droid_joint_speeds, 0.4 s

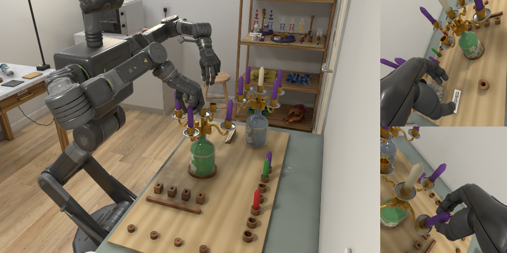R joints 106 48 -83 121 75 -76 57, 442 -115 1093, 3 3 -100, 94 34 4, 13, tips 15 31 124, 24 58 125, 6 60 126, -10 43 56, -22 42 51. L joints 136 78 -120 124 108 -59 -7, 378 257 1057, 0 0 -100, -64 77 0, 45, tips 15 -16 124, 24 -76 125, 6 -77 125, -10 -40 66, -22 -39 59. Torso joints 288. Base. Camera 805 -1046 1571, -32 82 -48, 93 36 -2

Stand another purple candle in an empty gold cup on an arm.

[-0.03, 0.01, -0.01, 0.02, -0.04, 0.02, 0.02, 1.00, -0.003, 0.000, 0.001, 0.000, 0.000, 0.000, 0.001, -0.003, 0.000, 0.000, 0.000, 0.000, 0.000, 0.000, 0.000, 0.00, 0.00, 0.00, 0.00, 0.00, 0.00, 0.00, 0.53, 0.000, 0.000, 0.000, 0.000, 0.000, 0.000, 0.000, 0.000, 0.000, 0.000, 0.000, 0.000, 0.000, 0.000, 0.000, 0.000, 0.000, 0.000, 0.000]
